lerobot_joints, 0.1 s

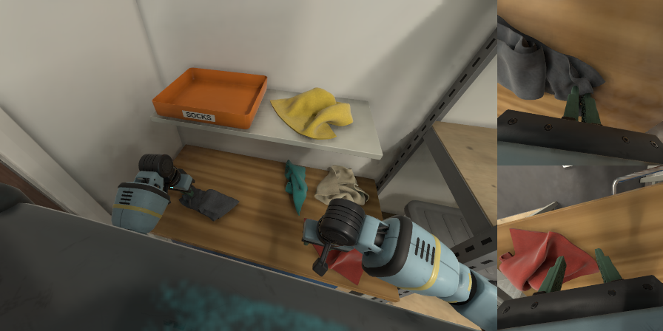R joints 50 31 -71 116 41 -97 73, 354 -113 871, 18 -1 -98, 0 100 -1, 52. L joints 19 16 7 93 24 -93 -4, 450 353 817, 25 -14 -96, 1 99 -14, 7. Torso joints 519. Base. Head 15 47. Camera 85 21 1443, 66 18 -73, 26 -97 0
{"right_j1.pos": 49.7, "right_j2.pos": 31.2, "right_j3.pos": -70.9, "right_j4.pos": 116.1, "right_j5.pos": 40.6, "right_j6.pos": -96.5, "right_j7.pos": 73.4, "right_grip.pos": 47, "left_j1.pos": 19.1, "left_j2.pos": 15.7, "left_j3.pos": 6.6, "left_j4.pos": 93.3, "left_j5.pos": 24.1, "left_j6.pos": -93.5, "left_j7.pos": -3.5, "left_grip.pos": 6, "t1.pos": 519.2, "forward.pos": 0.0, "left.pos": 0.0, "turn_left.pos": 0.0, "pan.pos": 15.0, "tilt.pos": 47.1}

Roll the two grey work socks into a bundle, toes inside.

{"right_j1.pos": 49.7, "right_j2.pos": 31.2, "right_j3.pos": -70.9, "right_j4.pos": 116.1, "right_j5.pos": 40.6, "right_j6.pos": -96.5, "right_j7.pos": 73.4, "right_grip.pos": 47, "left_j1.pos": 19.2, "left_j2.pos": 15.8, "left_j3.pos": 6.6, "left_j4.pos": 93.6, "left_j5.pos": 24.1, "left_j6.pos": -93.8, "left_j7.pos": -3.4, "left_grip.pos": 6, "t1.pos": 519.1, "forward.pos": 0.0, "left.pos": -0.2, "turn_left.pos": 0.0, "pan.pos": 15.0, "tilt.pos": 47.1}
